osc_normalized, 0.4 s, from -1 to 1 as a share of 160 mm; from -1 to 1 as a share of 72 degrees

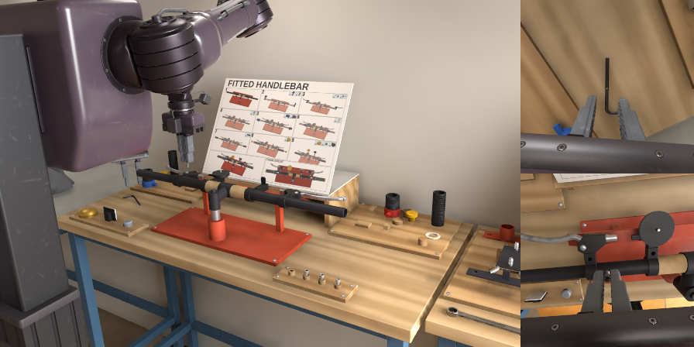R 450 95 175, -1 0 -100, -1 -100 0, 8. L 487 368 52, -5 -7 -100, -83 56 0, 27. Base. Camera -479 -784 545, 78 54 -32, 55 -83 -5

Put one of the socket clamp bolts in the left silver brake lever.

[0.050, 0.148, -0.141, 0.000, 0.000, 0.000, 1.00, 0.000, 0.000, 0.000, 0.000, 0.000, 0.000, 0.52, 0.000, 0.000, 0.000]
